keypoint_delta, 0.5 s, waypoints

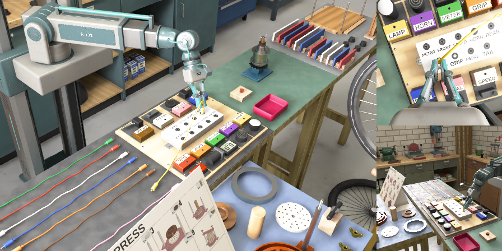R 86 882 1207, 25 88 -39, -84 -1 -55, 5. Camera 960, 3 63 77, 100 -5 0

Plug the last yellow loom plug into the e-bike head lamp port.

R500498501512501507487500491
